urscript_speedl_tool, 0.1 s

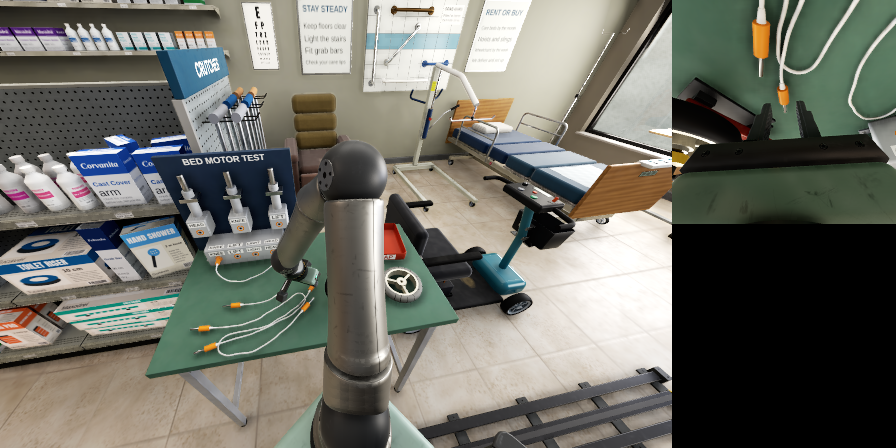R -93 659 499, 19 91 36, -93 5 36, 33. Base. Camera 705, 0 62 78, 100 0 0

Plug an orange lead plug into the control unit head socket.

speedl(in_tool([0.019, 0.001, 0.041, 0.00, 0.00, 0.00]), a=5)
rq_move(179)
set_base([0.000, 0.000, 0.00])
